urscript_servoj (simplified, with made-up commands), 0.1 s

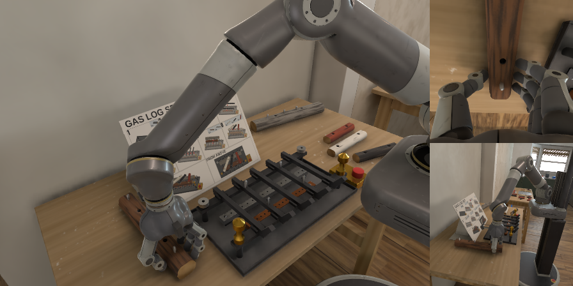R joints -42 50 16 87 -33 56 143, 429 484 33, -1 -4 -100, -5 -100 4, 53, tips 0 -39 176, 30 37 178, 0 37 178, -30 37 178. Torso joints 757. Base. Camera -3 698 644, 64 -54 -54, -67 -74 -6
servoj([-0.7374, 0.8773, 0.2755, 1.5176, -0.5708, 0.9687, 2.5001])
rq_move(167)
set_thumb([0.000, -0.039, 0.176])
set_index([0.030, 0.037, 0.178])
set_middle([0.000, 0.037, 0.178])
set_ring([-0.030, 0.037, 0.178])
set_torso([0.757])
set_base([0.000, 0.000, 0.0000])

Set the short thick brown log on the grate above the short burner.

servoj([-0.7360, 0.8753, 0.2756, 1.5197, -0.5699, 0.9676, 2.5004])
rq_move(155)
set_thumb([0.000, -0.044, 0.176])
set_index([0.030, 0.042, 0.178])
set_middle([0.000, 0.042, 0.178])
set_ring([-0.030, 0.042, 0.178])
set_base([0.000, 0.000, -0.0001])
